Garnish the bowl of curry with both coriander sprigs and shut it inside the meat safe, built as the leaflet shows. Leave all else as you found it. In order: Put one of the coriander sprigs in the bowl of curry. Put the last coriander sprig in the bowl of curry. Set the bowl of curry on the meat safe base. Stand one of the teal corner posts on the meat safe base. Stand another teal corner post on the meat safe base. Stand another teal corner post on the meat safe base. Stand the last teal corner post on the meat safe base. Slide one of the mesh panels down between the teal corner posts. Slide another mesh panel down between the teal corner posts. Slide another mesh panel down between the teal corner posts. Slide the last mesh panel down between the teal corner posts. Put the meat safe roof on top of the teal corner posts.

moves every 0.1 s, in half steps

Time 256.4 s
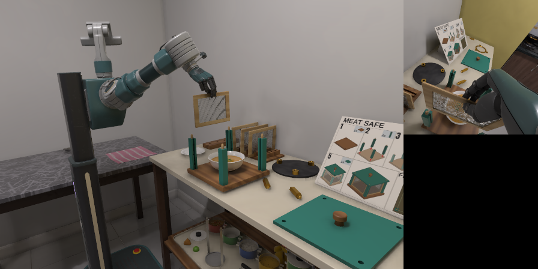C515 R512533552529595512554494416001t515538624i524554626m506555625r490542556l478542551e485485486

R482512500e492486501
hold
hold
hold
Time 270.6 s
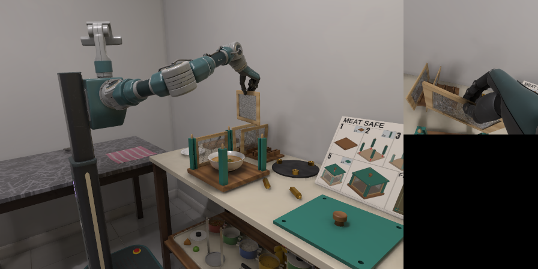C515 R554532550493595530593495536001t515537624i523553625m507553625r490543556l478542551e482510465

R475498470500466500500
R480504476500474498500
R485512485500484500500
R489512493500492500500
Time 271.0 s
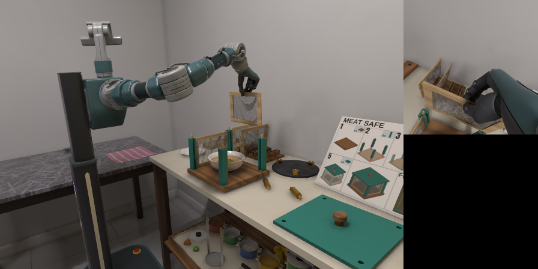C515 R550533544488595529585495553001t515537624i523553625m507553625r490543556l478542551e480513461

hold
R496500500
hold
hold
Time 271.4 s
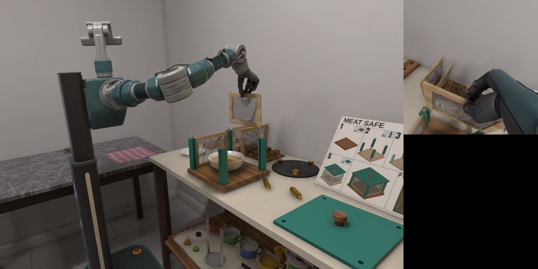C515 R549534544487595529584495554001t515537624i523553625m507553625r490543556l478542551e479514461

hold
R498510502500498502500e500492502
R498520502500496502500e500498500
R498526502500496502500
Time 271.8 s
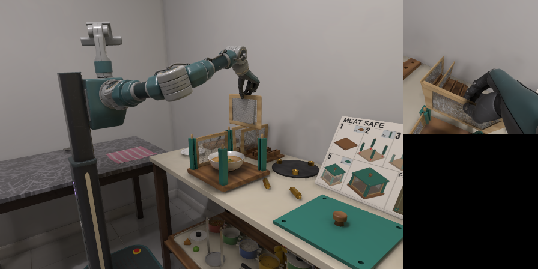C515 R550536544486595529583496555001t515537624i523553625m507553625r490543556l478542551e479513461

R496532500
R496530500
R496522500
R496512500
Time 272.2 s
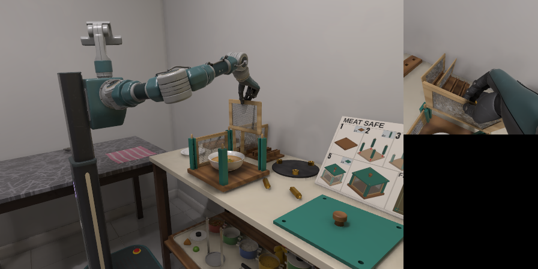C515 R549542544485595528583497556001t515537624i523553625m507553625r490543556l478542551e479515460

hold
hold
hold
R496506500
